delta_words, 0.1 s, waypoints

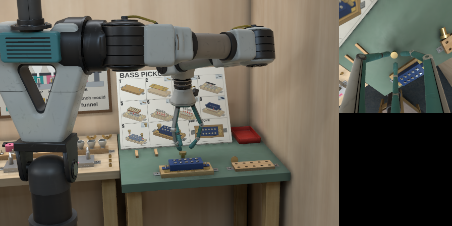R 33 596 1702, 0 100 0, 45 0 -89, 35, tips 0 -24 200, 21 12 200, -21 12 200. Base. Camera 653, -1 27 96, 100 3 0

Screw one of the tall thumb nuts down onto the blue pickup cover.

R left 4 down 20 tipaway 0 close 1t500500501i500500500m500500500 B500500500
